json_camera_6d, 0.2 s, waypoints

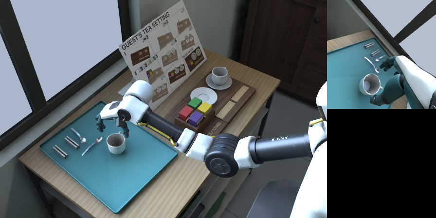R -172 76 1237, 2 69 72, -94 -24 25, 78, tips 15 0 125, 24 93 126, 6 93 125, -10 40 66, -22 39 60. Base. Camera 1061, -1 -69 -72
{"arm": {"position": [-0.172, 0.076, 1.237], "rotation": [-0.353, 0.682, -0.640, -0.936, -0.245, 0.254], "gripper": 0.078, "thumb": [0.015, 0.000, 0.125], "index": [0.024, 0.093, 0.126], "middle": [0.006, 0.093, 0.125], "ring": [-0.010, 0.040, 0.066], "little": [-0.022, 0.039, 0.060]}, "base": [0.000, 0.000, 0.000]}

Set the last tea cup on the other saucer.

{"arm": {"position": [-0.172, 0.083, 1.244], "rotation": [-0.353, 0.683, -0.640, -0.936, -0.245, 0.254], "gripper": 0.078, "thumb": [0.015, 0.000, 0.125], "index": [0.024, 0.093, 0.126], "middle": [0.006, 0.094, 0.125], "ring": [-0.010, 0.040, 0.065], "little": [-0.021, 0.039, 0.060]}, "base": [0.000, 0.000, 0.000]}
